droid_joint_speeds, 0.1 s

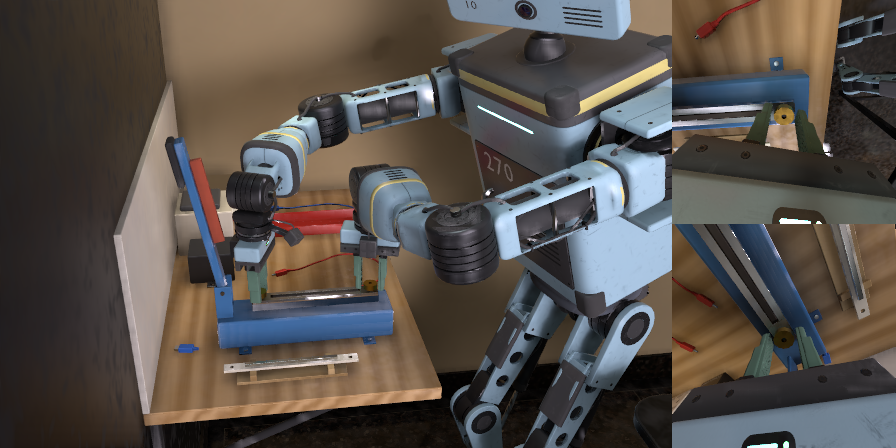R joints 97 20 -90 68 -98 83 -99, 576 -127 100, -1 0 -100, 54 84 0, 33. L joints 94 3 -94 97 -104 87 -27, 366 -71 101, 0 0 -100, -84 54 0, 33. Torso joints 472. Base. Camera 875 1023 811, -33 -84 -44, -93 38 -1

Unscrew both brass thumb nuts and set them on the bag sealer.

[-0.04, -0.03, 0.07, -0.05, -0.03, 0.07, 1.74, 0.70, 0.11, 0.00, -0.11, 0.01, 0.07, -0.12, -1.73, 0.70, 0.000, 0.000, 0.000, 0.00]
